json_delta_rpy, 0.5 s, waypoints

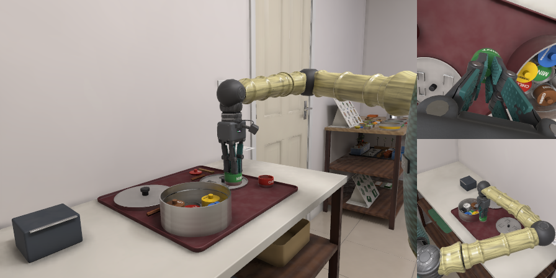R 629 -122 122, 0 -1 -100, 30 96 -1, 9. Base. Camera 325 672 361, 43 -89 -17, -90 -43 -4

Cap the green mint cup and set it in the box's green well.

{"arm": {"position": {"x": 38.7, "y": 104.7, "z": 41.7}, "rotation": {"roll": 0.1, "pitch": -0.2, "yaw": 0.0}, "grip": 0.00}, "base": {"forward": -0.1, "left": 0.0, "turn_left": 0.0}}
